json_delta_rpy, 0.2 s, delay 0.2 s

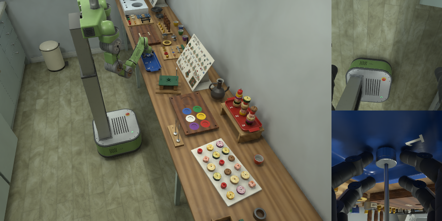R 425 211 884, 27 50 -82, -88 47 0, 31, tips 18 -23 147, 18 24 146, -18 23 147, -18 -23 147. L 95 750 933, 0 0 -100, 100 10 0, 126, tips 18 74 147, 18 -74 147, -18 -74 147, -18 74 147. Base. Camera 4 -1731 2141, 20 67 -71, 96 -29 0

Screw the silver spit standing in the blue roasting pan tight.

{"right": {"position": {"x": -4.0, "y": -1.0, "z": 0.3}, "rotation": {"roll": 0.1, "pitch": 0.0, "yaw": 24.2}}, "left": {"position": {"x": 0.3, "y": 0.0, "z": -0.2}}}
